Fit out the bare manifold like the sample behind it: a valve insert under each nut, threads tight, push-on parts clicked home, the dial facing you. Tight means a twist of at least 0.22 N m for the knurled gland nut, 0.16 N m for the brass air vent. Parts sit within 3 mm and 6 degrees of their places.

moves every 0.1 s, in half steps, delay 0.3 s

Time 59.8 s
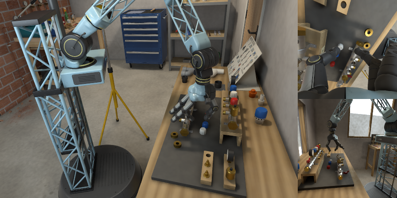C530 R548645451498600501400498501043t500466676i530621660m500532678r470623659e501495514

R499530384500474497500
R499530404500476497500e492536411
R500528427500478497500i500503497e489528426
R501522454498480496500
R500520476498484499500
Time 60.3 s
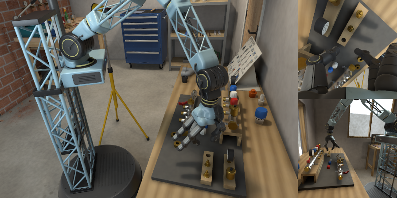C530 R548652416499600501403499478043t500465676i530622660m500532678r470623659e504506489

R501512491498490499500
R501508496498494499500i500503497
hold
R498502499500498500500
Ri500503497
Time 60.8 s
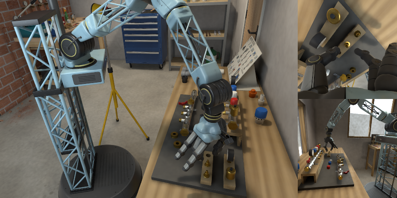C530 R548658404500600501407500463043t500465676i530621660m500532678r470622659e503512477

hold
Rt500502500i500505495m500499500r500502498
R500508503t500505500m500495500
R500518503t500505500
R500530503t500505500m500495500
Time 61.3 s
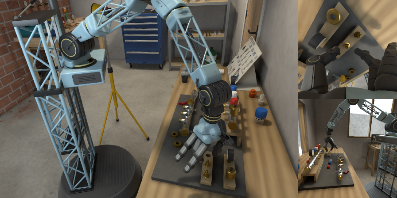C530 R548659404500600500408500461043t500465676i530619662m500532678r470622659e503512477

R500534500t500505500m500495500
R500532500t500505500m500495500
R500526500t500504499i500505496m500494499
Rt500513496i500502498m500481493r500499500
Rt500501500i500505495m500499500r500503497
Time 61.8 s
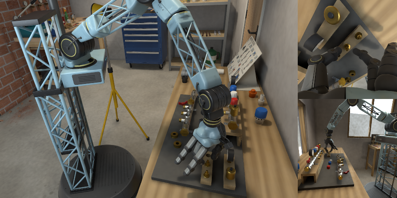C530 R548664404500600500408500461031t500471676i530619662m500526678r470621660e504515476

Rt500507498i500502498m500492497r500502498
Rt500496502i500505496m500509504r500505496
Rr500505496
R499500502t500498501i500505495m500503502r500505495
R499502502t500503499i500502498m500494498r500502498
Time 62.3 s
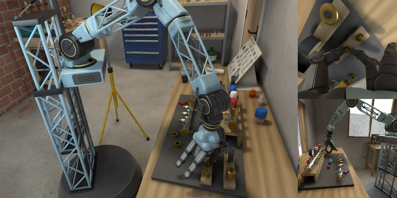C530 R548667404500600500408500461014t500479675i530619662m500516676r470619662e505517475

Rt500507498i500497502m500488496r500495504
Rt500503500i500504496m500498500r500502498
R500500500t500500501m500503502
Rt500500501i500507494m500500501r500503498
Rt500504499i500503497m500493498r500495504
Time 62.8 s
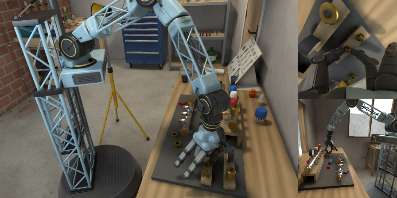C530 R548667404500600500408500461013t500479675i530619662m500515676r470622659e505517475

Rt500507498i500497502m500488496r500493506
R500500500i500494505r500492506
Rt500507498i500494504r500492506
R500496500i500497502r500492506
R500486500t500507498i500497502r500492505
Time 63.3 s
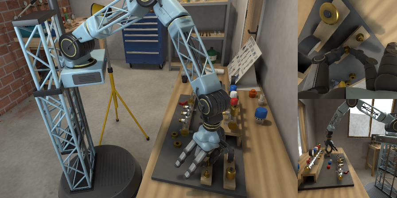C530 R548667404500600500408500461010t500481675i530616664m500514677r470620661e505517475

R500472503i500494504m500490496r500492505
R500456510500492500500r500492505
R499446526500480500500i500497502r500492505
R496446554499456502500i500499501r500492504
R494450584499432502500
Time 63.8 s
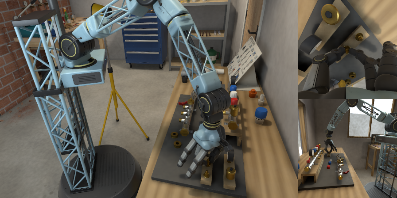C530 R548665404500600500408500461009t500481675i530609670m500514677r470608669e504516475

R494456609499412502500i500500499r500495502
R493458620499404502500i500502499r500496502
R493462625499400502500i500501499
R494466626500398503500i500497501
R495472629500396503500i500498501
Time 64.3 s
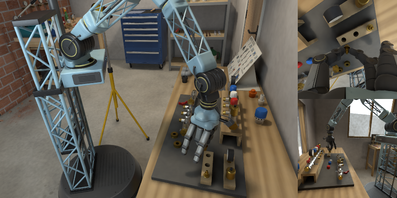C530 R548652420500600499434499425009t500481676i530605672m500514677r470597675e498500484

R493474627499396502500i500496502
R493476627500398500500i500495502e459452523
R493480627500398500500e463460518
R493486627500398500500i500496502
R494492623500402500500i500495502
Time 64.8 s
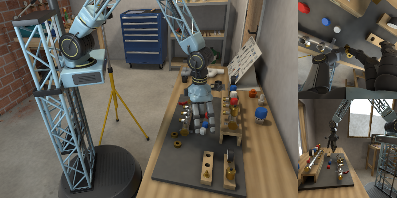C530 R546645449500600497510497401009t500481676i530604672m500514677r470594676e487484495

R495496604502418501500
R496504578502438501500
R497510549502460501500
R496514529503476500500
R498512513501490498500
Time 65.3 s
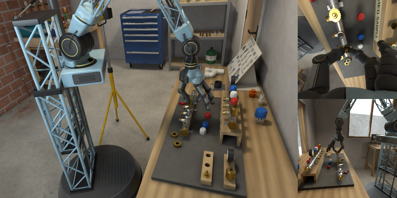C530 R545641481503600497584496446009t500481676i530596676m500514677r470594676e480476500

R500508503
R502504501500500500500
hold
hold
hold
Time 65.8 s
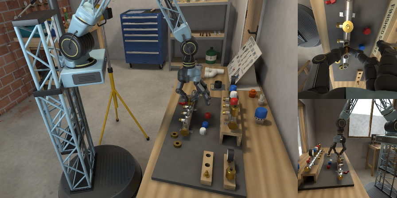C530 R544644491504600499596496471009t500481676i530594676m500514677r470594676e481476501

R500508500
R498516499
R498522499
R500522500
R500524500
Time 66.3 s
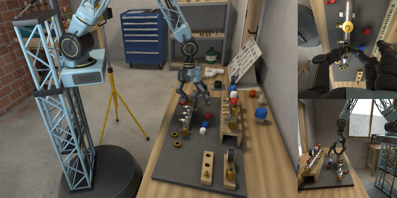C530 R544644491504600499596496471009t500481676i530594676m500514677r470594676e481477500

R500526500
R500524500
R500520500
R500512500
hold
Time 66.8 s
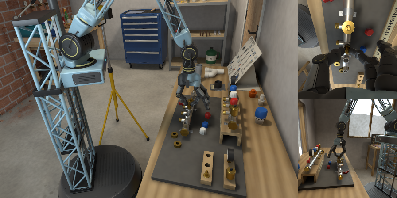C530 R544651491504600499595496471009t500481676i530594676m500514677r470594676e486481500

hold
hold
hold
hold
Rt500503499m500495499
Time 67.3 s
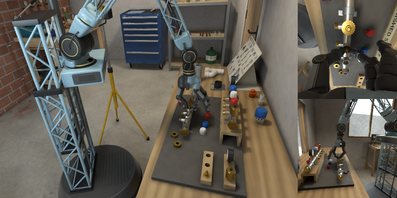C530 R544653491504600499595496471009t500482676i530594676m500514677r470594677e487482500

Rt500501500m500499500
R500498500t500499500m500501500
R500496500t500499500
R500484500t500499499m500501499
R498470499t500498499
